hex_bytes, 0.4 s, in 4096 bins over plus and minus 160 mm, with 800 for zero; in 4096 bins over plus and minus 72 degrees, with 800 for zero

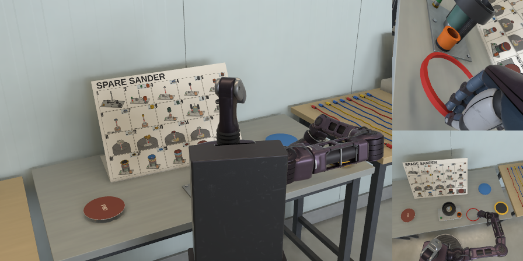R 356 876 1558, 0 100 0, -96 0 27, 0, tips 12 31 104, 20 44 105, 6 45 105, -9 35 47, -18 35 43. Base. Camera 952, -1 42 91, 100 4 0

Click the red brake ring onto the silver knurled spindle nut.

8A59B259B7ED8067CFFFF800800800800800800800800800800800800800800800800800800
